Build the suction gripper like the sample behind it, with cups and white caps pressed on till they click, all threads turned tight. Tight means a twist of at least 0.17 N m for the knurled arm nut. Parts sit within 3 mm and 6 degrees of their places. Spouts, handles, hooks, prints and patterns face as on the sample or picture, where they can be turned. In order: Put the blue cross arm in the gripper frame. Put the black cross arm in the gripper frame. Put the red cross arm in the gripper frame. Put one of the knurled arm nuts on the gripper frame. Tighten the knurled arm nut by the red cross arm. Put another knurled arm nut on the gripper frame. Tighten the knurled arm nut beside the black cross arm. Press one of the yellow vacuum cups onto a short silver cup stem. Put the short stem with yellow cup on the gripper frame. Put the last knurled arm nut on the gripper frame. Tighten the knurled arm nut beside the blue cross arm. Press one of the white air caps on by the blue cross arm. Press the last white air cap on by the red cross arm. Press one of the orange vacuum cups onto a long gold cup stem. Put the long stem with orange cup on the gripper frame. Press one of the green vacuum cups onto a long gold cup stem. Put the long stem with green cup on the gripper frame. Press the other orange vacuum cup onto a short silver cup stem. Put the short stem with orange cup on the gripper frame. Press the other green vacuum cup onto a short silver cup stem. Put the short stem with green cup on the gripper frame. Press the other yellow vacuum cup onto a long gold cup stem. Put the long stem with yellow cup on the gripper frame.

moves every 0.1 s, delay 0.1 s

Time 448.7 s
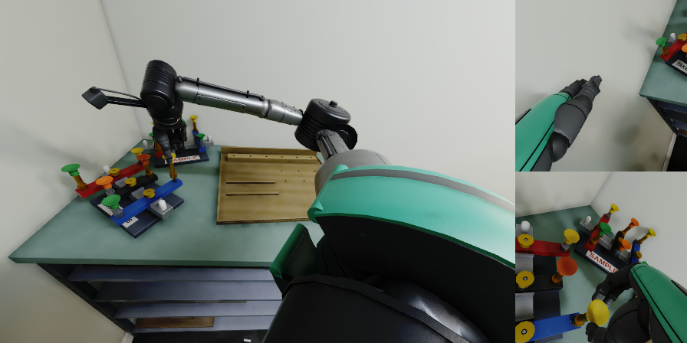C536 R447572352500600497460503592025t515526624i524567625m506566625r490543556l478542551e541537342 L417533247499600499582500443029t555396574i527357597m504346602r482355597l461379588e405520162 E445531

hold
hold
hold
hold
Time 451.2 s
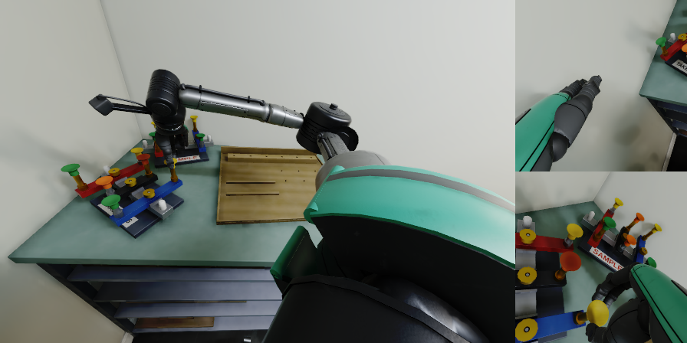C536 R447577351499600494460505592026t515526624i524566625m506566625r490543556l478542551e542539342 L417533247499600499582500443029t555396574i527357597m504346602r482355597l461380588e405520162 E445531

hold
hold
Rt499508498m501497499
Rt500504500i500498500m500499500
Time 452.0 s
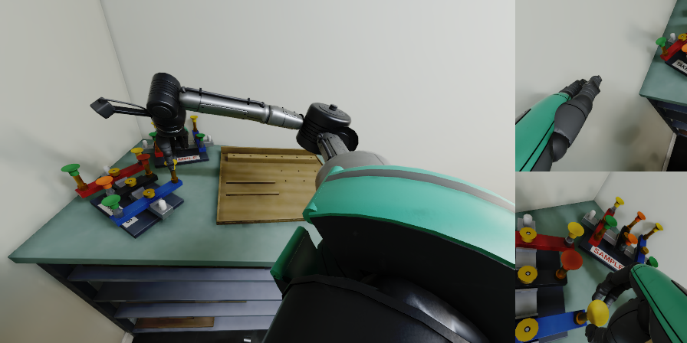C536 R447578351499600494460505592028t515524624i524568625m505567625r490543556l478542551e543539342 L417533247499600499582500443029t555396574i527357597m504346602r482355597l461379588e405520162 E445531

Rt500497500i500503500m500504500
Rt500496500i500506500m500505500r500499502l500499501
Rm501504500r500498506l501498505
Rm501503500r500499505l500499504
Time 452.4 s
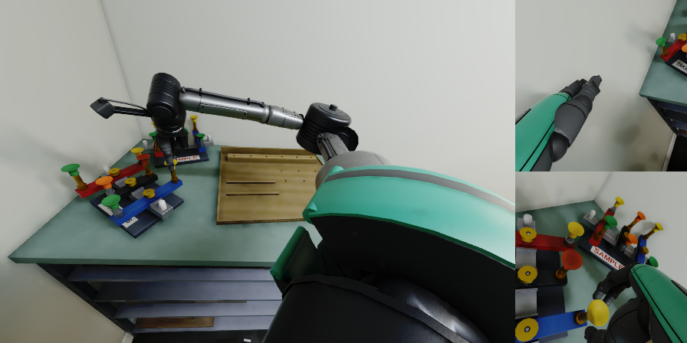C536 R447578351499600494460505592037t515520624i524573625m505573625r490542558l478541552e543539342 L417533247499600499582500443029t555396574i527357597m504346602r482355597l461379588e405520162 E445531

Rr500499503l500499503
Rr500498503l501498503
Rr500498504l501498503
Ll500501501
Ll499498497
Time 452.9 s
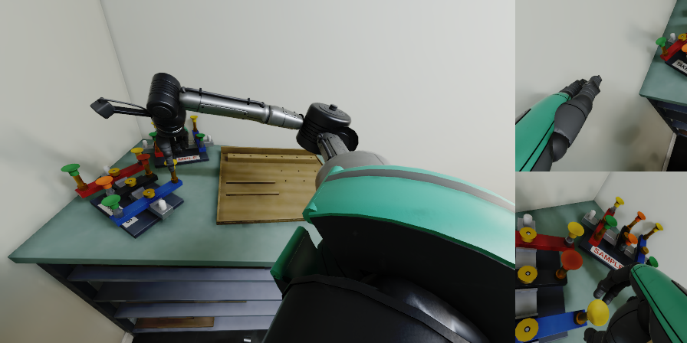C536 R447578351499600494460505592039t515520624i524574625m506574625r490539564l479538557e543539342 L417533247499600499582500443029t555396574i527357597m504346602r482355597l461379588e405520162 E445531

Rr500501501l500501501
R500494500t500495500i500505500m500505500r500501501
R500484500
R506473495l500500501
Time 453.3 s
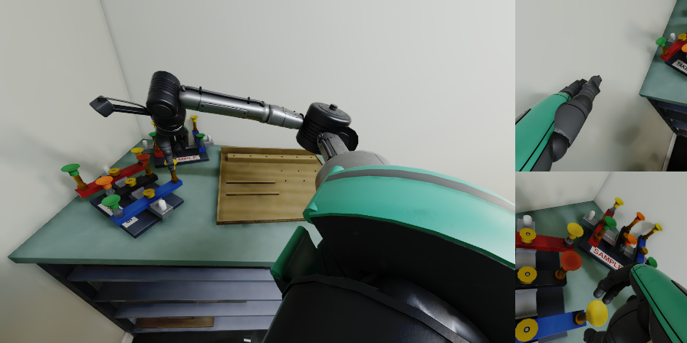C536 R447575351499600494460505592046t515517625i524578626m506577625r490540565l479539559e542538342 L417533247499600499582500443029t555396574i527357597m504346602r482355597l460379588e405520162 E445531

R516465488m500502500 Ll500498497
R524461483
R527462480
R525470481
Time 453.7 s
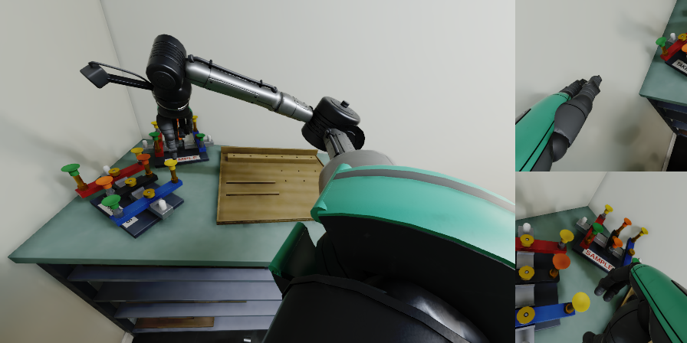C536 R456560345499600494460505592049t515515624i524579625m506579625r490540566l479539559e547535341 L417533247499600499582500443029t555396574i527357597m504346602r482355597l461380588e405520162 E445531

R519480485e512494498
R512490491e508496499
R505496496e503498500
Re500500500
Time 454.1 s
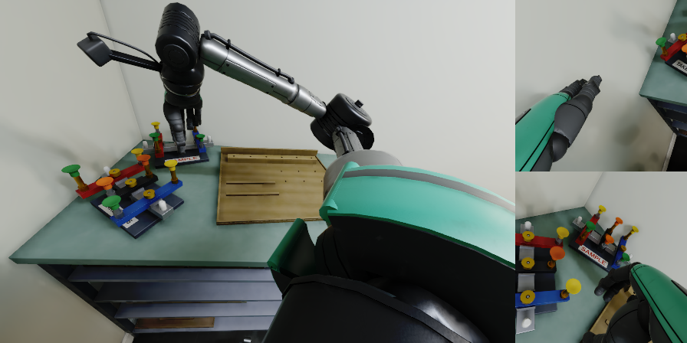C536 R461555341499600494460505592049t515515624i524579625m506579625r490540566l479539559e550534341 L416533248499600499582500443029t555396574i527357597m504346602r482355597l461380588e405520162 E445531

R500500500
hold
hold
hold
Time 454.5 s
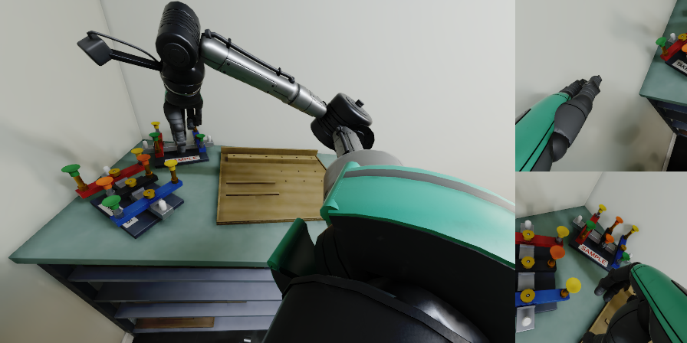C536 R461555341499600494460505592049t515515624i524579625m506579625r490540566l479539559e550534340 L416533248499600499582500443029t555396574i527357597m504346602r482355597l461380588e405520162 E445531

hold
hold
hold
hold
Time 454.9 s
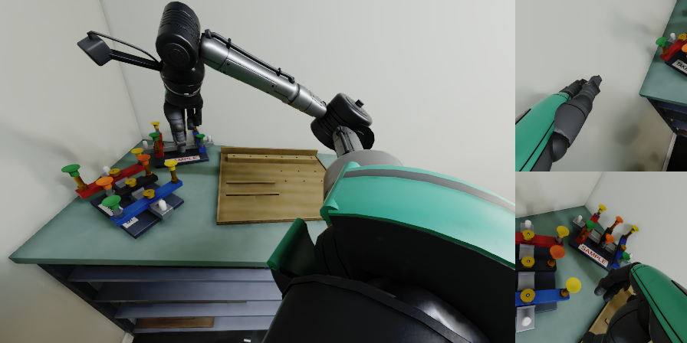C536 R461555341499600494460505592049t515515624i524579625m506579625r490540566l479539559e550534340 L416533248499600499582500443029t555396574i527357597m504346602r482355597l461380588e405520162 E445531

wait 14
Ll500501501
Ll499498497
hold
hold
hold
hold
Ll500498497
done
